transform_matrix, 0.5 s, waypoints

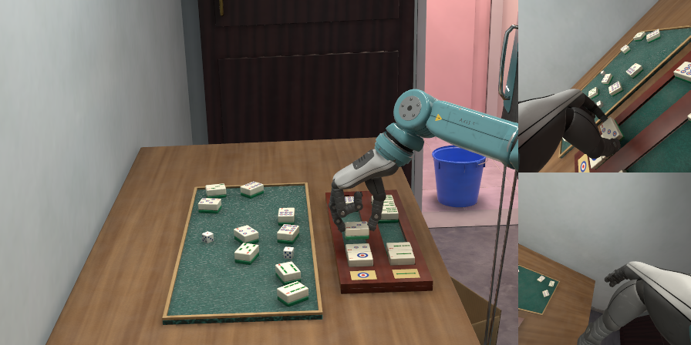R 469 24 1391, 0 0 -100, 100 0 0, 96, tips 15 -12 123, 21 106 124, 4 106 125. L 354 362 860, 0 0 -100, -94 -35 0, 22, tips 15 -21 124, 15 -70 125, 6 -44 63. Base. Camera 33 1584 1424, 35 -87 -35, -93 -36 -5
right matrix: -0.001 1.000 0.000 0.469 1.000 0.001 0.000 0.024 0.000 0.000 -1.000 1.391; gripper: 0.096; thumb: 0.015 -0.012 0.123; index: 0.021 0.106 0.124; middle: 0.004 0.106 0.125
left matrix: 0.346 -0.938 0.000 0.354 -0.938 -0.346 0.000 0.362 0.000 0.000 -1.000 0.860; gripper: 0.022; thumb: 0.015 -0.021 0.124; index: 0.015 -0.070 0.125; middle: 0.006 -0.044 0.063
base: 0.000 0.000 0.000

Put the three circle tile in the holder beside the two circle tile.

right matrix: 0.000 1.000 0.000 0.469 1.000 0.000 0.000 0.025 0.000 0.000 -1.000 1.391
left matrix: 0.346 -0.938 -0.004 0.354 -0.938 -0.346 0.000 0.362 -0.001 0.004 -1.000 0.846; gripper: 0.006; thumb: 0.016 -0.034 0.122; index: 0.016 -0.058 0.123
